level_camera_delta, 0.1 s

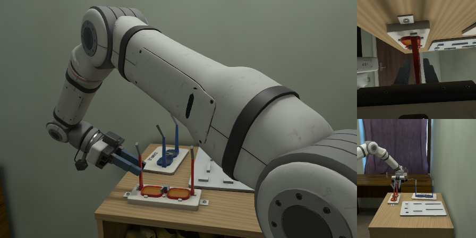R -105 330 704, 87 46 -17, 19 0 98, 27. Base. Camera 1310, 0 27 96, 100 0 0

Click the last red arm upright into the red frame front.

R494498501
